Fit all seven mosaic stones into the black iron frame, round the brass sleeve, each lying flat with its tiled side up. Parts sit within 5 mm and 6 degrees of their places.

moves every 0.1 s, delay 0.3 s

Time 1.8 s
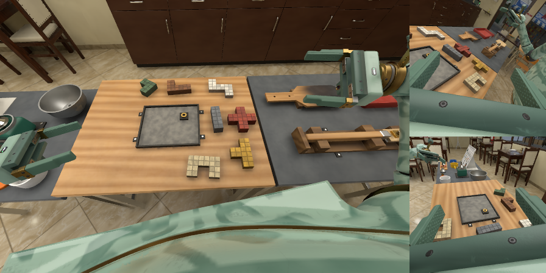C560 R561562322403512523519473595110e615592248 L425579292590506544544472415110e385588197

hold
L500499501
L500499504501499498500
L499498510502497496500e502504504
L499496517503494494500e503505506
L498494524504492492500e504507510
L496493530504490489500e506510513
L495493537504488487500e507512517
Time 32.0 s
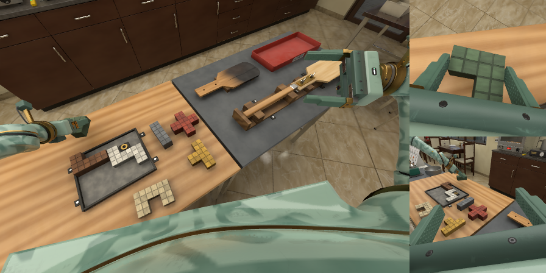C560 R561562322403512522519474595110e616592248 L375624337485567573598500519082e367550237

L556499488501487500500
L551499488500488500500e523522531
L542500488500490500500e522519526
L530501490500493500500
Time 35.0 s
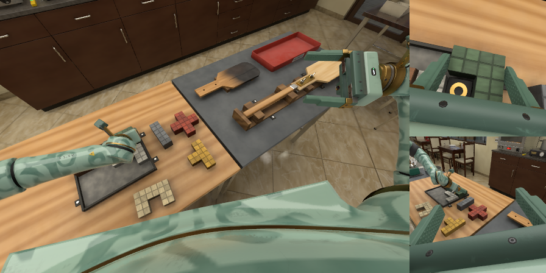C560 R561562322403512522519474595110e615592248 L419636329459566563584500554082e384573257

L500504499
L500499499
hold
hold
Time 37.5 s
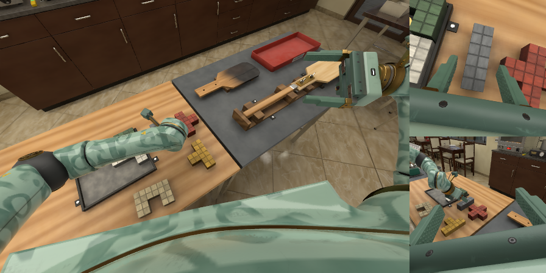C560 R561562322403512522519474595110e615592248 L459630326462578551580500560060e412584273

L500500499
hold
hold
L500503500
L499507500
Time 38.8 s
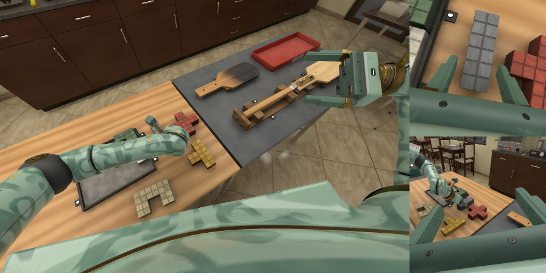C560 R561562323403512522519474595110e615592248 L459638326462578551580500560060e413586272

hold
hold
hold
hold
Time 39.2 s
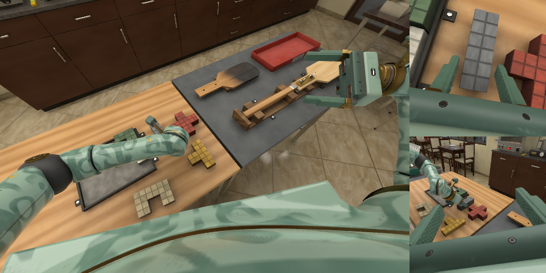C560 R561562323403512522519473595110e615592248 L459638326463578551581500559040e413586272

hold
L500491499
L500482500
L498472501501499500500
L496468499501497501500
L490472499501492501500
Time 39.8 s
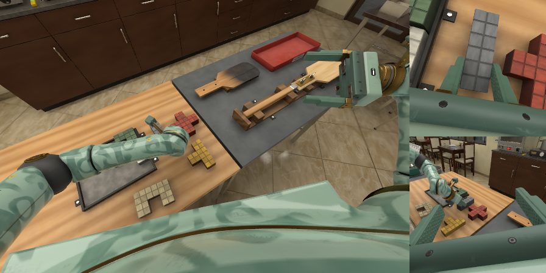C560 R561562322403512522519474595110e615592248 L459637326463578551581500559040e412586272

L483481499501487501500e498499501
L473490497501481501500e496500499
L465495496501476501500e493495500
L461498495501473500500e488480508
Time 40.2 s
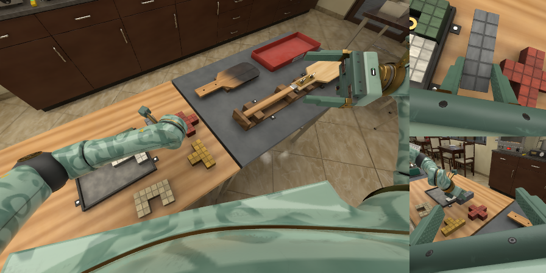C560 R561562322403512522519474595110e615592248 L456625326459578547576500565040e411584273

L460498495501472500500e484465516
L459498495500471501500e484458518
L459498495500470501500e486457517
L459498494501470501500e488464511
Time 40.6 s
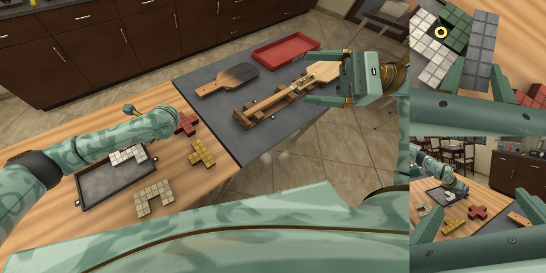C560 R561562322403512522519473595110e615592248 L442624324446578531549500587040e406577275

L460498494501470501500e489475504
L461498493501470501500
L462498493500471501500
L463498494500472501500
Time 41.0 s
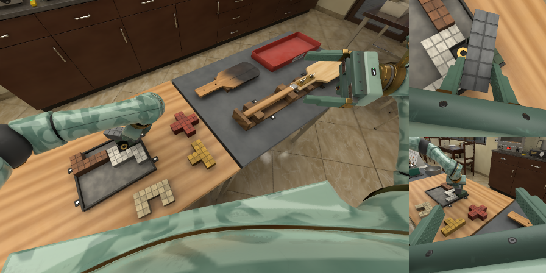C560 R561562322403512523519474595110e615592248 L427624322438578508513500599040e402565279

L467498495500473501500
L474498495500479502500
L481498497501485502500
L488499498501491501500
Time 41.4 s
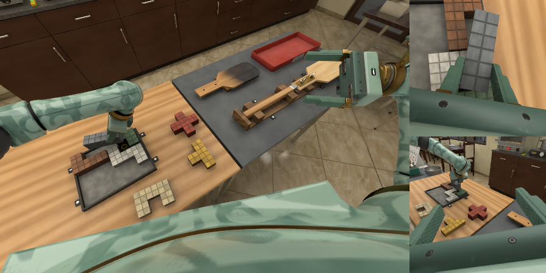C560 R561562322403512523519474595110e615592248 L409624320442578478465501594040e397558279

L494501499500495501500
L498504499
L500506499
L501504500
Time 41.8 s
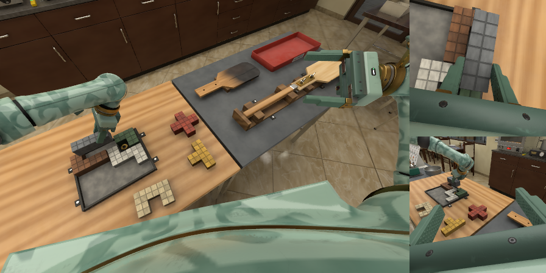C560 R561562322403512523519474595110e615592248 L402624319447578467447500585040e396558278

hold
hold
hold
L501499499
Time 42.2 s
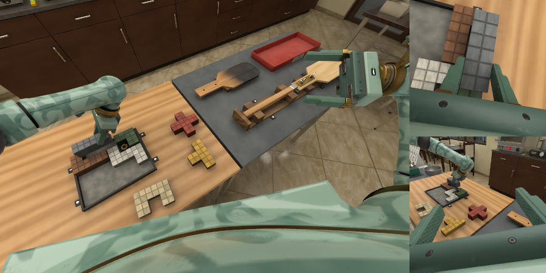C560 R561562322403512522519474595110e615592248 L402626319447577466446500584040e397559278

L501500498
L501501498
L501503498
L501504499
L500504500
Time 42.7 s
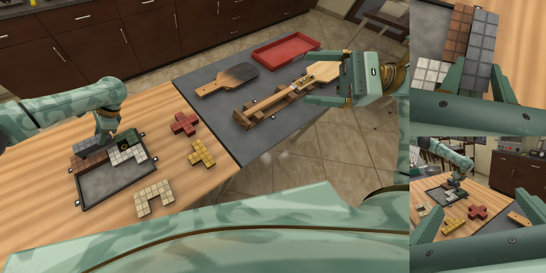C560 R561562322403512522519474595110e615592248 L402627318447578466446500584040e397559278

L500503500
L500504500
L501504500
L501504500
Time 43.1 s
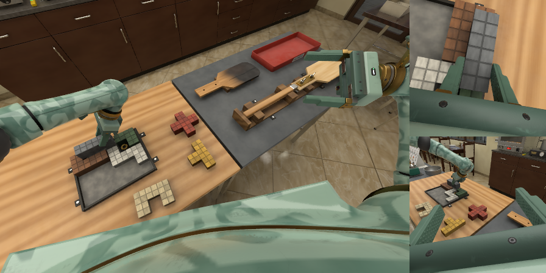C560 R561562322403512522519474595110e615592248 L402629318447577466446500584040e398561278

L500504499
L500504499
L500504500
L500504500
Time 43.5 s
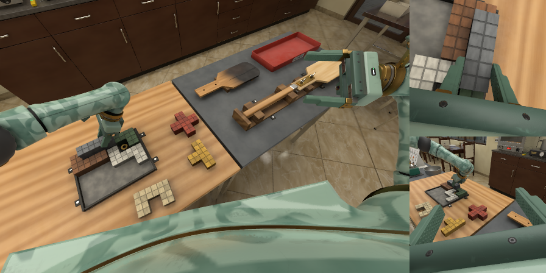C560 R561562322403512522519474595110e615592248 L402632318447578466446500584040e398563278

L500504499
L500504499
L500504500
L500504500
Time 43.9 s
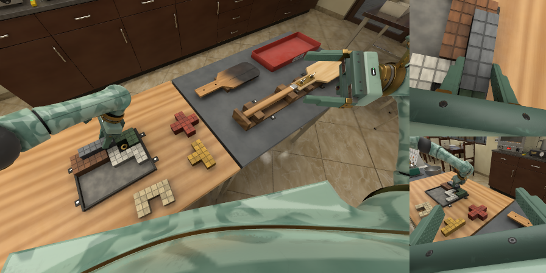C560 R561562322403512522519474595110e615592248 L402634318447578466446500584040e399564278

L501504500
L501504499
L500502499
L500498499
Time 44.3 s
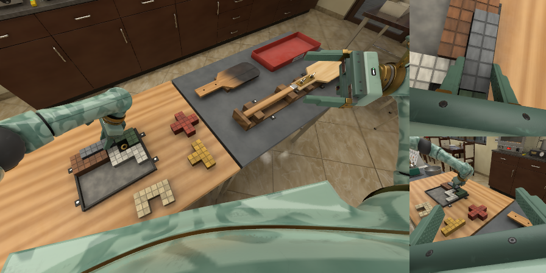C560 R561562322403512522519474595110e615592248 L402636318447578466446500584040e400566278

hold
hold
hold
hold
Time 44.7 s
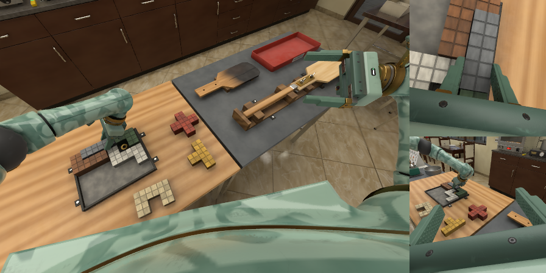C560 R561562322403512522519474595110e616592248 L402637318447578466446500584040e400566277

hold
L500500500500500500510
L500498499
L501493499
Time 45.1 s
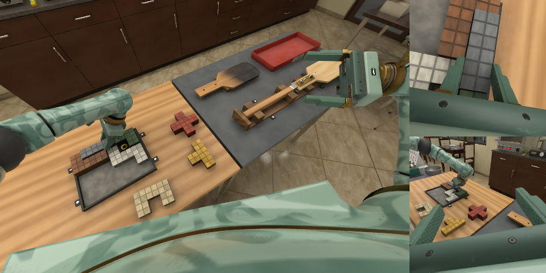C560 R561562322403512522519474595110e615592248 L402637318447578466446500584040e400566278

L500486500500501500500
L499481500499504500500
L498479499499508501500
L498484499499514501500
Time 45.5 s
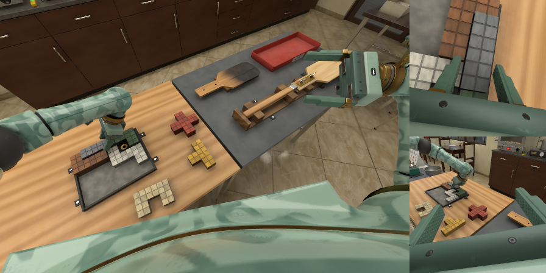C560 R561562322403512522519474595110e615592248 L402634318447578467447500585050e399564278

L497489500499520501500
L496491500499525501500
L496491500499528501500
L497490500500529501500
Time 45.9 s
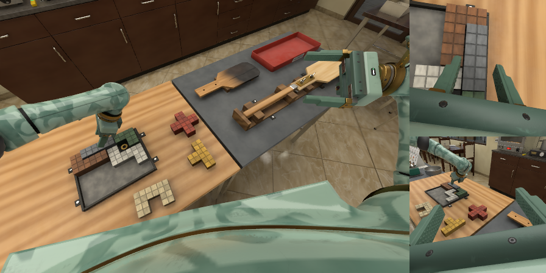C560 R561562322403512522519474595110e615592248 L401628318441577475461500592050e395561277

L497490500500529501500
L498491500500528501500
L499491500500528501500
L499490500500529501500
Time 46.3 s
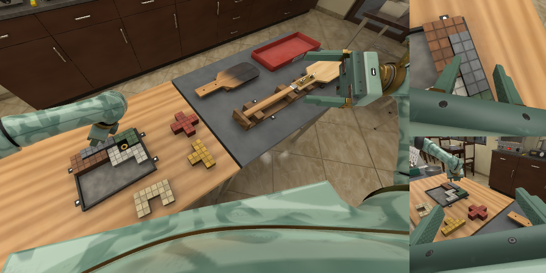C560 R561562322403512522519474595110e615592248 L400623319435576505507500600050e386561267

L499491500500529502500
L499491500500529502500
L500491500500529501500
L500490500500529501500
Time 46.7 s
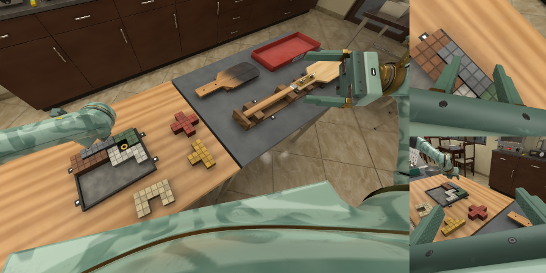C560 R561562322403512522519474595110e615592248 L399619319440575528542500591050e379560260

L501490499501529501500
L502490499501529500500
L502491498501529500500
L502491497501529500500
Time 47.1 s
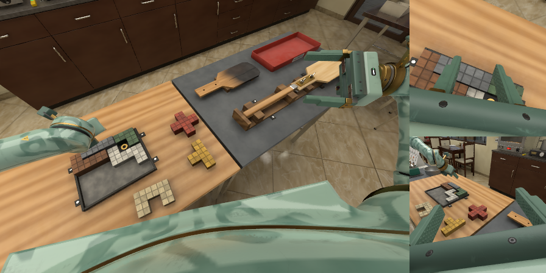C560 R561562322403512522519473595110e615592248 L399615319455573551576500565050e371556247

L502491497501529500500
L502491498501527500500
L502493498501524500500
L502495497500518499500
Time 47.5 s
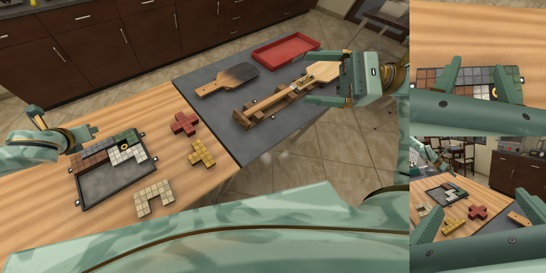C560 R561562322403512522519473595110e615592248 L400611318484572568597500522050e365548228

L501496498500512499500
hold
L501499500500502500500
hold
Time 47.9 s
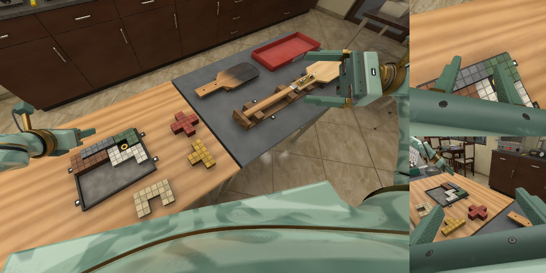C560 R561562322403512522519473595110e615592248 L401608317503571570600500495050e363544220

L500500500
hold
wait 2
R500499500
R500496500502500502500e501499498
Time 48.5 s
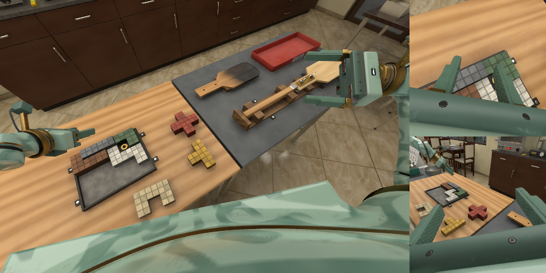C560 R561562322403512522519473595110e615592248 L401608317505571570600500494050e363544220

R501493501504501504500e502498496
R502490501506502506500e503497494
R502486502508503509500e504497493
R504482504509504511500e506495491
R507479507509506513500e506494490
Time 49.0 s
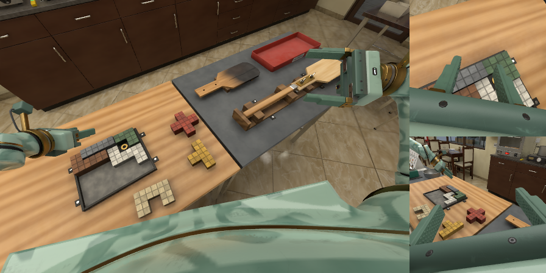C560 R561560323403508524521471593110e616592247 L401609317505571570600500494050e363544220

R511477509509509514500e507492489
R515477512508511515500e507492488
R520477517506515516500e508490487
R526480522504518516500e508489486
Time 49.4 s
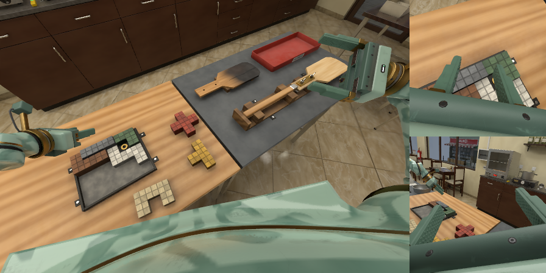C560 R563552325405488530533463587110e618589243 L401608317505571570600500494050e363544220

R533486526501521516500e509488486
R539494529497524515500e508488486
R542505532493526512500e508487486
R544516532488527509500e509485487
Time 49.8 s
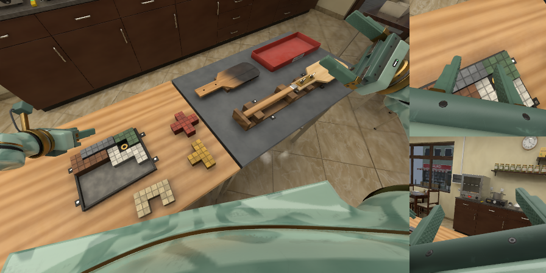C560 R575543335423463552563469571110e623584237 L401609317505571570600500494050e363544220

R546530531482527506500e509484488
R545542527478526504500e508484489
R542553521475523501500e507484490
R536563512471520498500e507484492
